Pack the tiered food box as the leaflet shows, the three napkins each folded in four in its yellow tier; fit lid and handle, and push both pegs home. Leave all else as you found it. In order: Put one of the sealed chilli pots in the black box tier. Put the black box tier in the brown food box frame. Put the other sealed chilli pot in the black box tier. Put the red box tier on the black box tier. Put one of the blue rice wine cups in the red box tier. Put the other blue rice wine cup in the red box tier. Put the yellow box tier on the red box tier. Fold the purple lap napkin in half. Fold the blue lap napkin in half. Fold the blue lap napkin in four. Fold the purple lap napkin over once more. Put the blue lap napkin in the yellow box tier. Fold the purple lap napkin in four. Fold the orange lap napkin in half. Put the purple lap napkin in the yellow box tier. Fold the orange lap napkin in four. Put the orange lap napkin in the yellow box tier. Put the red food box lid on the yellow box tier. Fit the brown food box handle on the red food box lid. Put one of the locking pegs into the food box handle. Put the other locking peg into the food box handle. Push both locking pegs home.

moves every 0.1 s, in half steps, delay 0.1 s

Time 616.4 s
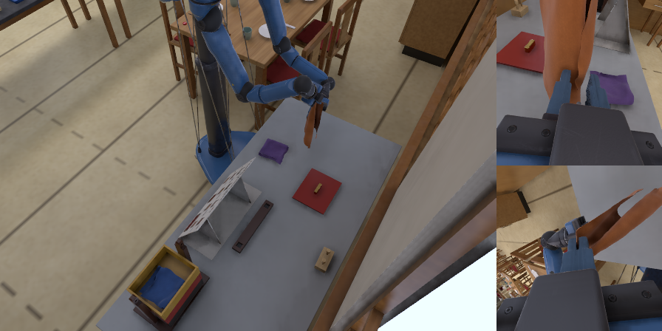C555 R584792543546579541448561440002e499788553 L582838556455525414411501546024e547794649

L495498484
L493500485
L494500487
L496500486500500500497
L496500486
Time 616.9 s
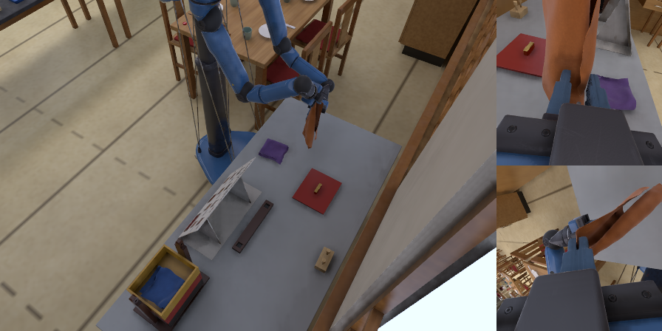C555 R584792543546579541448561440002e499788553 L580838552455524414411501546024e547793647

L496500490
L497500495500500500496
L498500497500500500509
hold
L500498500
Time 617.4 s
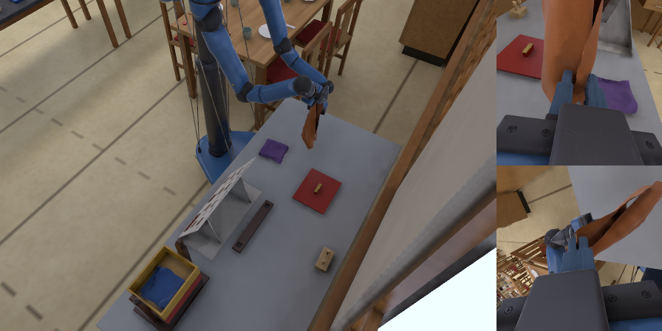C555 R584792543546579541448561440002e499788553 L579838550455524414411500546020e547793646

hold
hold
hold
hold
hold
